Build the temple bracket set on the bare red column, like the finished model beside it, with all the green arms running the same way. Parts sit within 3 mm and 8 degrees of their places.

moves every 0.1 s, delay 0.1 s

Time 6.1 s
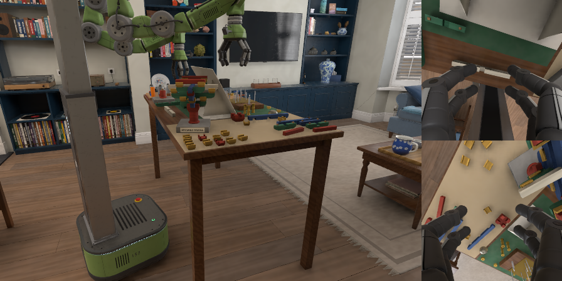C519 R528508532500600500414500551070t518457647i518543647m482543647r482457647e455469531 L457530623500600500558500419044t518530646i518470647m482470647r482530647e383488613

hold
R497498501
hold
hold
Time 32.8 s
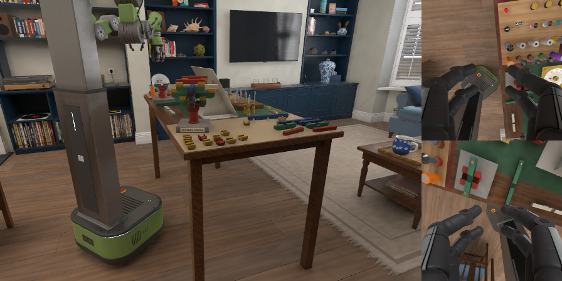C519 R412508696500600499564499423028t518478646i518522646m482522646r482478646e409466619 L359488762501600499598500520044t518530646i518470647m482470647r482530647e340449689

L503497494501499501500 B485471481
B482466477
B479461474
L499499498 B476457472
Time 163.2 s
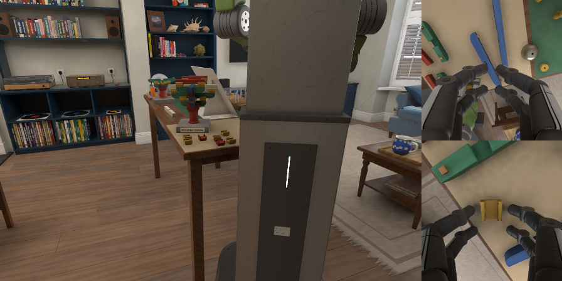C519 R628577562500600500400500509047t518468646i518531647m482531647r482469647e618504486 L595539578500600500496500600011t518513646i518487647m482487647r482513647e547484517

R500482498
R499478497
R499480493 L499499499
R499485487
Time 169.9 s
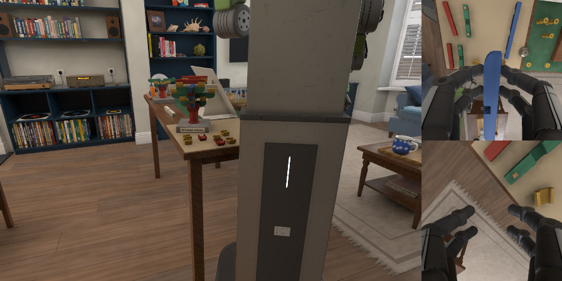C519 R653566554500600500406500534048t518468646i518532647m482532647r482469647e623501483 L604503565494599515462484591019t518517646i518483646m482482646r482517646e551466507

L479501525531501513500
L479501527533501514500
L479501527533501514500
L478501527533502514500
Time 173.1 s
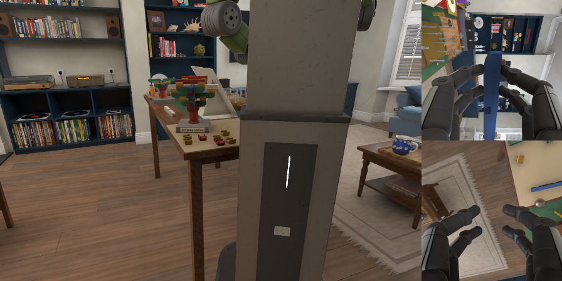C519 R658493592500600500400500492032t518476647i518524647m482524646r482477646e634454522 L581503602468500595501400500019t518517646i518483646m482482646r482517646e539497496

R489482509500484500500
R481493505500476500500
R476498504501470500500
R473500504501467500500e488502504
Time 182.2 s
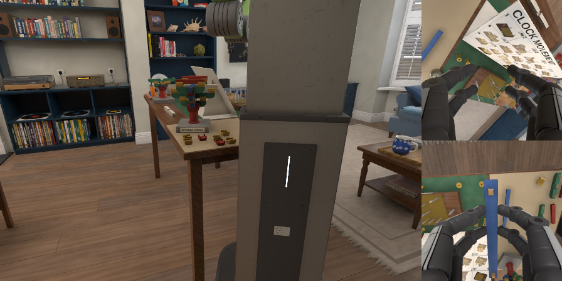C519 R603500611500600500532500405013t518486646i518515646m482515646r482486646e609454535 L532497596482596522415474547044t518529646i518470647m482470646r482530646e526470518

L483495510487492486500
L488496506490495490500
L493497503494497494500
hold
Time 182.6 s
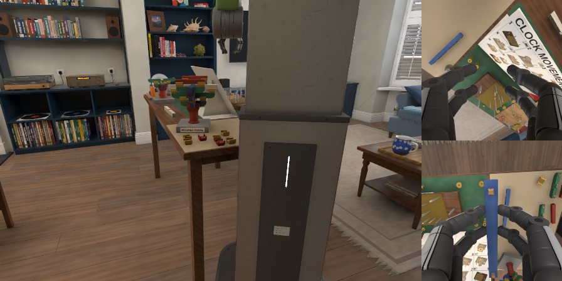C519 R603500611500600500532500405013t518486646i518515646m482515646r482486646e609454535 L526495601499600501408499540044t518530646i518470647m482470646r482530646e521460528

hold
hold
hold
hold
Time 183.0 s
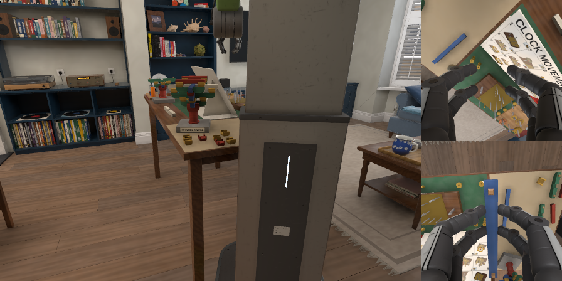C519 R603500611500600500532500405013t518486646i518515646m482515646r482486646e609454535 L526495601500600500408500540044t518530646i518470647m482470646r482530646e521460528

hold
L501501498
hold
hold
Le501494502
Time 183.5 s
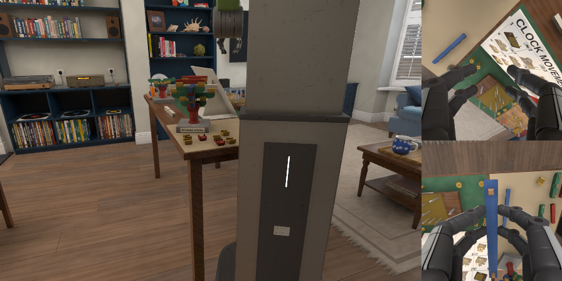C519 R603500611500600500532500405013t518486646i518515646m482515646r482486646e609454535 L526495601500600500408500540044t518530646i518470647m482470646r482530646e521460528

hold
R500497498
R496490501500499500500
R490481504500498500500
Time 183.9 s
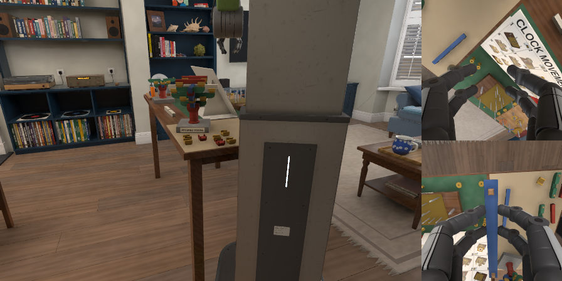C519 R603499611500600500532500405013t518486646i518515646m482515646r482486646e609453536 L526495601500600500408500540044t518530646i518470647m482470646r482530646e521459528

R485471506500498500500
R482465508500497500500 L502501498500501500500
R482465508501497500500 L508508494500507500500t500497499i500506499m500505499r500494499
R484469507501497500500 L516517488500515500500t500499500i500501500m500501500r500499500
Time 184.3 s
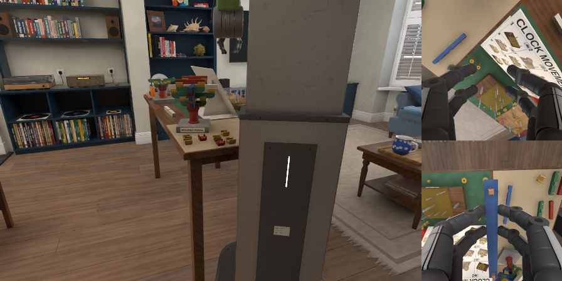C519 R596487615500600500536500407013t518486646i518515646m482515646r482486646e605440541 L527496600500600500409500541044t518529646i518470647m482470646r482530646e521461527

R489477504 L526526480500524500500t500497499i500505499m500505499r500495499
R494483502500499501500 L534533474500530500500t500501501i500498501m500499501r500501501e511523478
R498492499500499501500 L539536471500534500500e511521475
R500496498 L541535471500535500500t500501501
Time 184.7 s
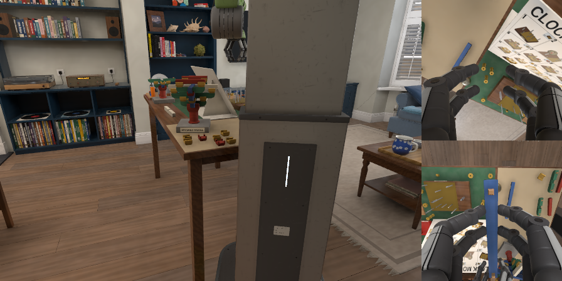C519 R591478618500600500539500408013t518486646i518515646m482515646r482486646e603432543 L538509591500600500431500572039t518528646i518473646m482473646r482527646e525470517

L543533473500535500500i500499500r500501500
L544532476500536500500
L545531479500536499500
L547531480500536499500
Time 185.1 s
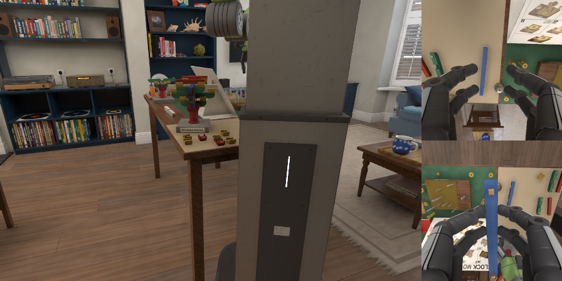C519 R591478618500600500539500408013t518486646i518515646m482515646r482486646e603432543 L556523580500600500478500598041t518528647i518472647m482472647r482528647e530478508

L548530481500535500500
L548529482500535500500
L548528484500535499500
L548528484500535499500
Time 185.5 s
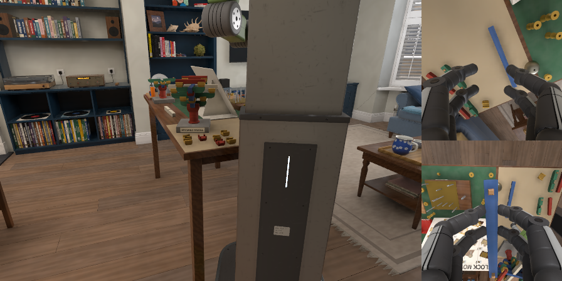C519 R591478618500600500539500408013t518486646i518515646m482515646r482486646e603432543 L574535572499600500525500597041t518528647i518471647m482472647r482528647e534481507

L548528484500536499500
L548529484500536499500
L548528485500535499500
L548528484501535499500
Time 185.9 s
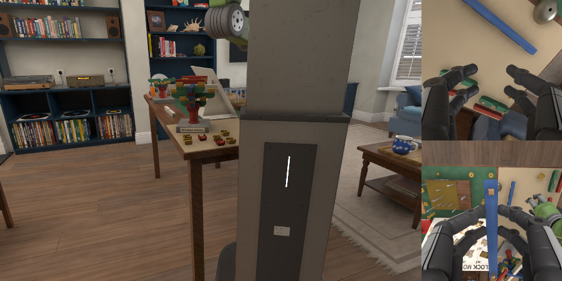C519 R591478618500600500539500408013t518486646i518515646m482515646r482486646e603432543 L597550564499600499576501565041t518528647i518471647m482472647r482528647e546484508

L548527484501535498500
L547527485500534498500
L542524487500531499500
L535520489501527499500
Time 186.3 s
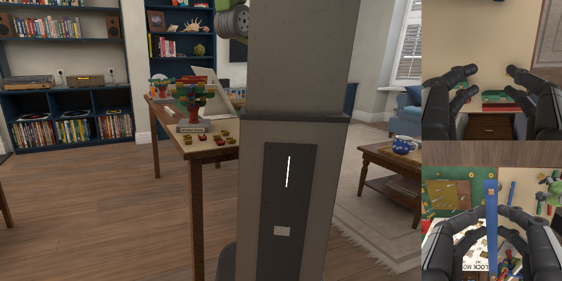C519 R591478618499600500539500408013t518486646i518515646m482515646r482486646e603432543 L617562557499600499598501519041t518528647i518471647m482472647r482528647e559484511

L526514492501520499500
L517509494500513499500
L508504497500506499500
hold
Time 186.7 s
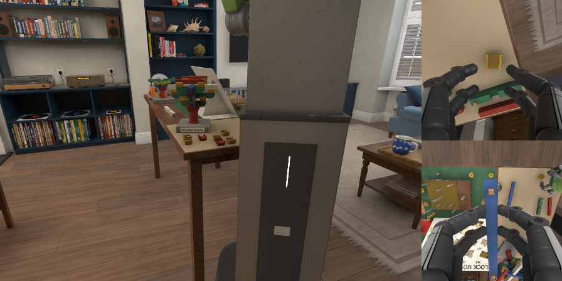C519 R592478618499600500539500408013t518486646i518515646m482515646r482486646e603432543 L627568553499600500600501493041t518528647i518471647m482472647r482528647e566482512

L499499499500500499500
hold
hold
hold
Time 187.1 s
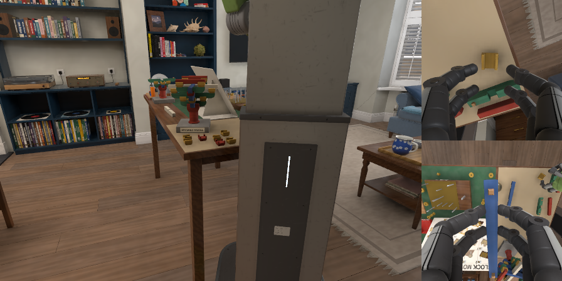C519 R591478618499600500539500408013t518486646i518515646m482515646r482486646e603432543 L628568553500600500600500491041t518528647i518471647m482472647r482528647e567482512

L498499500
L498498500
hold
hold
hold
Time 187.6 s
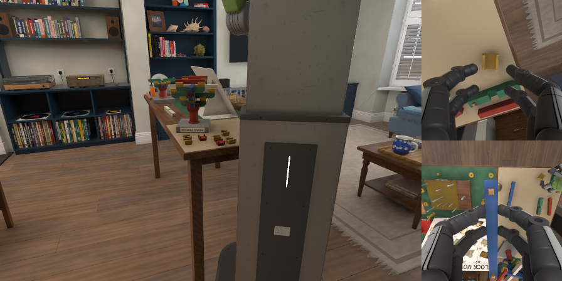C519 R592478618499600500539500408013t518486646i518515646m482515646r482486646e603432543 L628568553500600500600500492041t518528647i518471647m482472647r482528647e566482512

L498507499
L497515499501501500500
L497518499
L498515499
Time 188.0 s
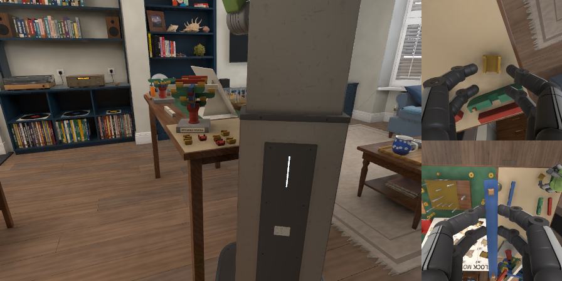C519 R592478618499600500539500408013t518486646i518515646m482515646r482486646e603432543 L627574553500600500600500491041t518528647i518471647m482472647r482528647e567484512

L499512499500501500500
L499509499
hold
hold
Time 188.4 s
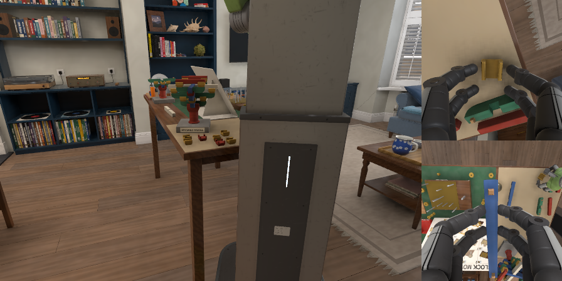C519 R592478618499600500539500408013t518486646i518515646m482515646r482486646e603432543 L627578553500600500599500490041t518528647i518471647m482472647r482528647e568484513

hold
Lt500497500i500503500m500503500r500497500
Lt500495500i500505500m500505500r500495500
Lt500495500i500505500m500505500r500495500
Lt500495500i500505500m500505500r500495500
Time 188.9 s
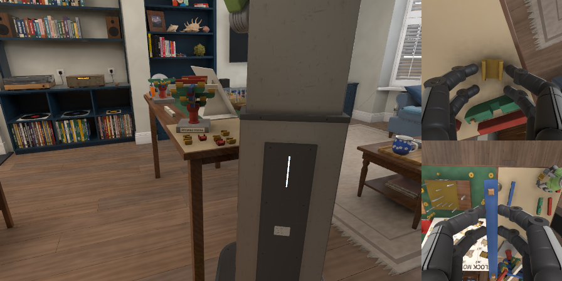C519 R591478618499600500539500408013t518486646i518515646m482515646r482486646e603432543 L627578553500600500599500490035t518525647i518474647m482475647r482525647e568484513

Lt500495500i500505500m500505500r500495500
Lt500497499i500505499m500505499r500495499
Lt500493498i500510497m500510497r500491497
Li500511497m500509497r500491497
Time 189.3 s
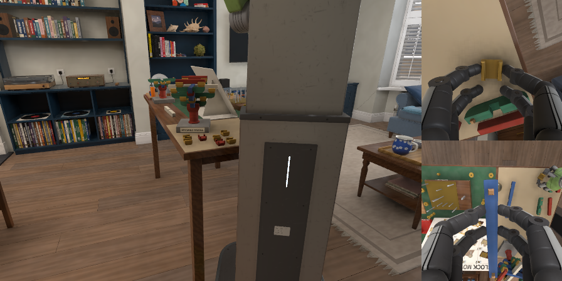C519 R592478618499600500539500408013t518486646i518515646m482515646r482486646e603432543 L627578553500600500599500490028t518521647i518478647m482480646r482520646e568484513

Lt500492498i500511497m500508498r500492498
hold
hold
Lt500494498i500509497m500499500r500501500
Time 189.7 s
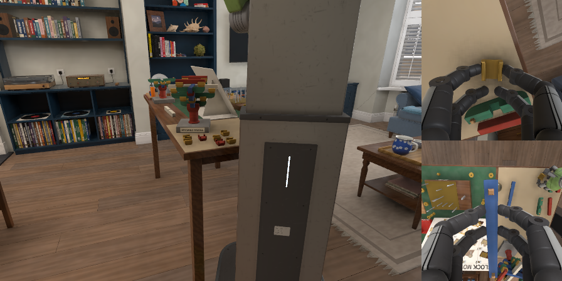C519 R592478618499600500539500408013t518486646i518515646m482515646r482486646e603432543 L627578553500600500599500490026t518520647i518479647m482489644r482511644e568484513

Lt500496499i500507498m500496501r500504501
L498498499t500497499i500504499m500494502r500506502
L496491500500499500500t500498499i500503499r500506502
L491482502500498500500m500496501
L479475505500496500500t500496499i500505499m500499500r500501500
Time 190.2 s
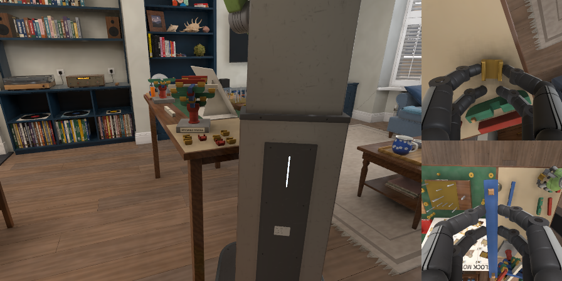C519 R592478618499600500539500408013t518486646i518515646m482515646r482486646e603432543 L626576554500600500600500490027t518521647i518478647m482485645r482516645e567484513

L467472509500495500500t500494499i500508498m500503499r500496499
L457470512500493500500t500492498i500511497m500506498r500494498
L451470515500492500500m500506498r500494498
L449472516500491501500t500493498i500510497m500503499r500497499
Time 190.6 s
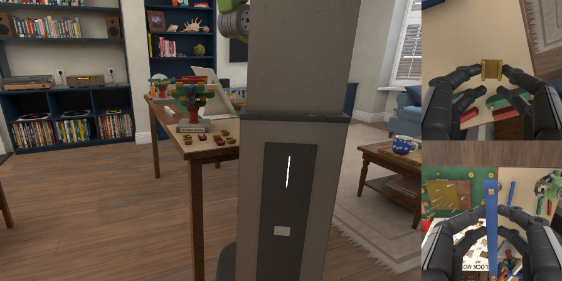C519 R592478618499600500539500408013t518486646i518515646m482515646r482486646e603432543 L614565558501600501600499498026t518520647i518478647m482486645r482515645e555486510

L450472516499491501500t500495498i500508498m500499500r500501500
L451472515499491501500t500496499i500506499m500496502r500504502
L450472516500491501500t500497499i500505499m500495502r500505502
L450473516500491502500i500504499
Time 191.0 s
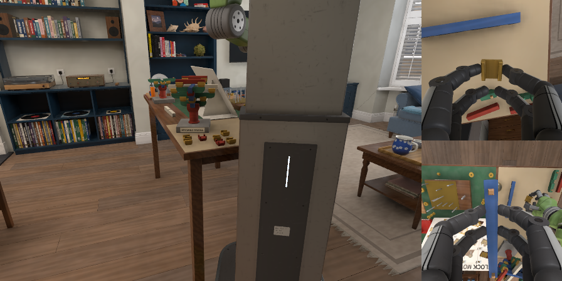C519 R591478618499600500539500408013t518486646i518515646m482515646r482486646e603432543 L590551567501600500599499513027t518520647i518478647m482487645r482514645e539484507

L450473516500491501500t500497499m500497501r500503501
L450472517500491501500t500498499i500504499
L450473517499491501500i500503499m500498500r500502500
L450473517499491501500
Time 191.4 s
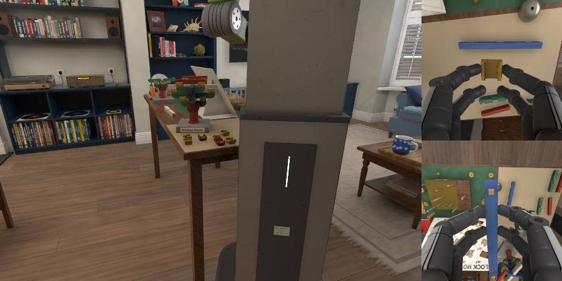C519 R591478618499600500539500408013t518486646i518515646m482515646r482486646e603432543 L569539576501600501596499526027t518521647i518478647m482483646r482517646e532480507

L451473518500491501500t500496499i500505498m500501499r500499499
L452471521500491501500t500494498i500509497m500505498r500495498e489488516
L454470523500491501500t500492498i500512497m500508498r500493498e490490521
L459469527500491501500i500512497m500507498r500493498e491487527
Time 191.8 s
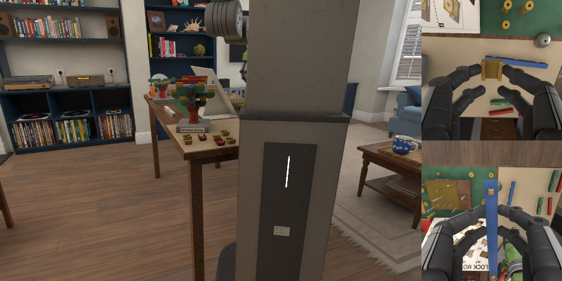C519 R591478618499600500539500408013t518486646i518515646m482515646r482486646e603432543 L551529584501600501593499537027t518521647i518478646m482484645r482517645e527477510

L464469531500491501500t500492498
L472468534500490501500t500493498i500509497m500500501r500499500
L482469536500490501500t500495498i500507498m500497501r500503501
L493468540500490501500t500496499i500506499m500495502r500505502
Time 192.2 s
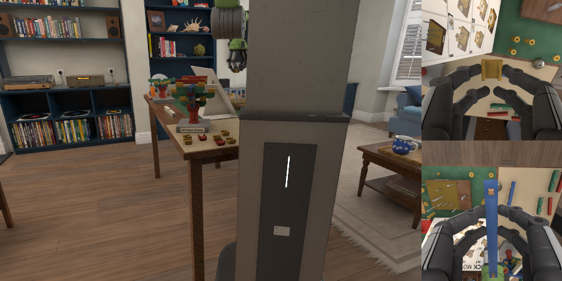C519 R591478619500600500539500408013t518486646i518515646m482515646r482486646e603432543 L535514600500600500586500552026t518520647i518479647m482490644r482511644e524466527

L502468541500490501500t500497499i500505499m500495501r500506502
L507471538501491500500i500504499m500496501
L509476533502493500500t500497499i500504499m500497501r500503501
L508482524502495500500i500503499m500497501r500502501
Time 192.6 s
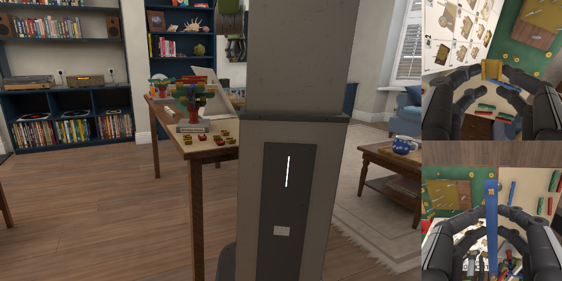C519 R591478619500600500539500408013t518486646i518515646m482515646r482486646e603432543 L536502618500600499577501563027t518521647i518478647m482485645r482516646e526454544

L506487515501496500500
L504493506i500504499m500499500r500501500
hold
hold
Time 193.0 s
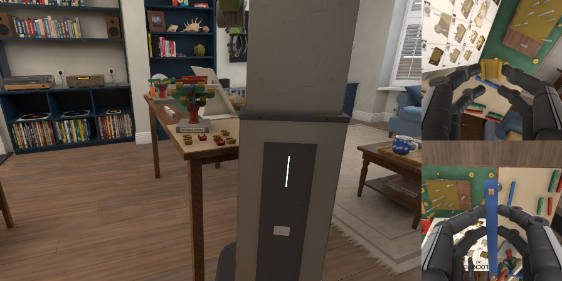C519 R591478619500600500539500408013t518486646i518515646m482515646r482486646e603432543 L538498624500600499574501567027t518521647i518478647m482483646r482518646e527449548

Li500506498m500501499r500499499
Lt500496499i500507498m500502499r500498499
Lm500503499r500497499
L502500498t500494498i500508497m500503499r500497499
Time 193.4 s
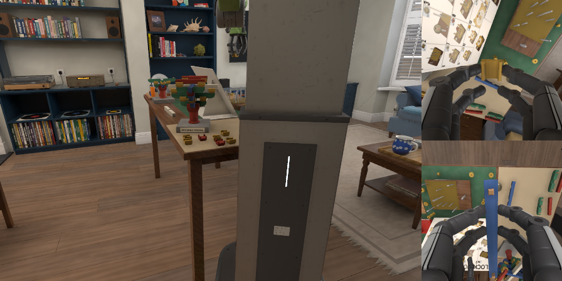C519 R591478619500600500539500408013t518486646i518515646m482515646r482486646e603432543 L538498624500600500574500567027t518521647i518478647m482484645r482517645e527450548

L502500497i500509497m500503499r500497499
Li500508498m500502500r500498500
hold
Lt500495499m500500501r500500501
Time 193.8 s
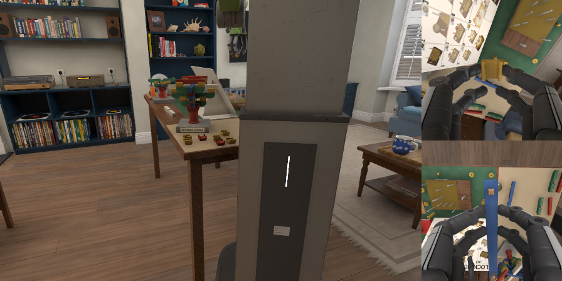C519 R591478619500600500539500408013t518486646i518515646m482515646r482486646e603432543 L539498624500600500574500567026t518520647i518479647m482487645r482514645e528450548

Lt500496499i500507498m500499500r500501500
Lt500497500i500505499m500497501r500503501 B497500500
Lt500497499i500504499m500497501r500503501 B488500500
Lm500497501r500503501 B474500500
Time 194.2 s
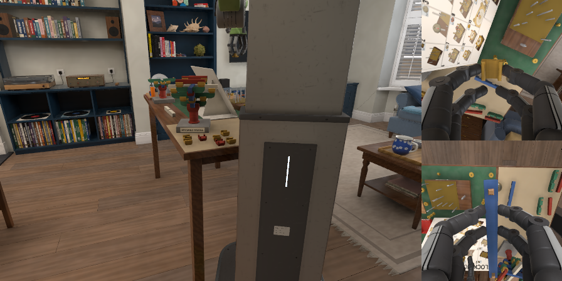C519 R591478618499600500539500408013t518486646i518515646m482515646r482486646e602432541 L539498623500600500574500567027t518521647i518478647m482485645r482515645e527450546

Lt500497499i500503499m500497500r500503500 B461500500
Lt500498499m500498500r500502500 B451500500
B443500500
Lt500496499i500506499m500501500r500499500 B438500500
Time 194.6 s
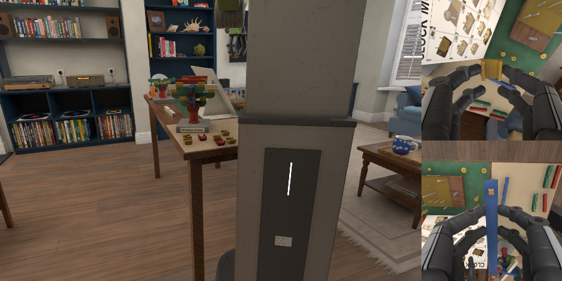C519 R588478601499600500539500408013t518486646i518515646m482515646r482486646e599432521 L536498606500600500575500567027t518521647i518478647m482482646r482518646e524450525

Lt500493498i500509497m500505498r500495498 B437500500
Lt500492498i500511497m500507498r500493498 B439500501
Lt500493498 B444500501
Li500509498m500502500r500498500 B452500500
